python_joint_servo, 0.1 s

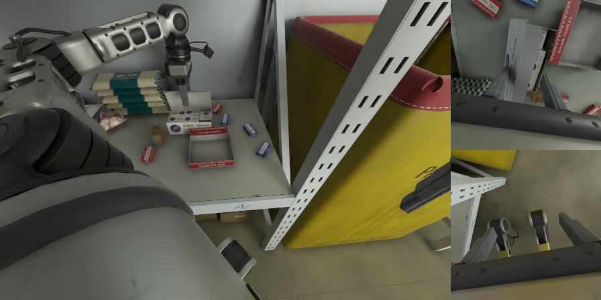R joints 110 33 -83 117 -67 98 -94, 330 -87 728, 0 0 -100, 0 -100 0, 110. L joints 106 89 -98 91 91 -98 -39, 361 529 636, 0 0 -100, -66 -75 0, 54. Torso joints 46. Base. Head 47 46. Camera 95 59 920, 48 51 -72, 73 -69 0
right.servo_j([1.913, 0.583, -1.447, 2.043, -1.170, 1.711, -1.635])
right.gripper.move(0.110)
left.servo_j([1.846, 1.550, -1.705, 1.583, 1.582, -1.711, -0.688])
left.gripper.move(0.054)
torso.move(0.046)
base.move(0.000, 0.000, 0.000)
head.move(0.814, 0.799)

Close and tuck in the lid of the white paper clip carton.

left.servo_j([1.819, 1.597, -1.718, 1.676, 1.578, -1.670, -0.645])
